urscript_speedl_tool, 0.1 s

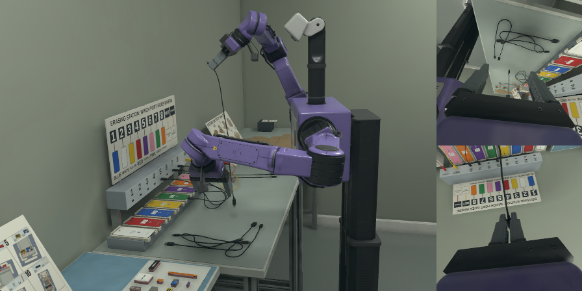R -23 97 1606, -73 66 17, -22 0 -97, 11. L -34 450 1251, 17 82 55, -96 0 29, 84. Base. Camera 691, -1 24 97, 100 5 0

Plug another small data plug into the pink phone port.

speedl(in_tool([0.080, -0.018, 0.066, 0.50, 0.11, 0.49]), a=5) # right
rq_move(255) # right
speedl(in_tool([0.000, 0.000, 0.000, 0.00, 0.00, 0.00]), a=5) # left
rq_move(27) # left
set_base([0.000, 0.000, 0.00])
